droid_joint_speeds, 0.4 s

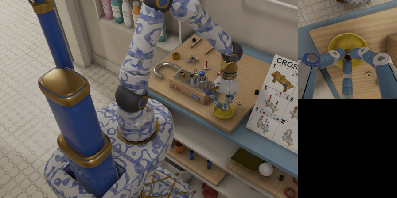R joints 1 23 -36 124 17 43 -92, 348 -190 811, -8 2 -100, 72 69 -4, 12, tips 0 -13 146, 12 7 146, -13 7 146. Torso joints 432. Base. Camera -485 -652 1799, 49 52 -70, 65 -76 -10

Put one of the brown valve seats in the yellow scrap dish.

[0.06, 0.19, 0.07, -0.04, 0.05, 0.00, 0.00, 1.00, 0.000, 0.000, 0.000, 0.000, 0.000, 0.000, 0.000, 0.000, 0.000, 0.000, 0.000, 0.000, 0.000]
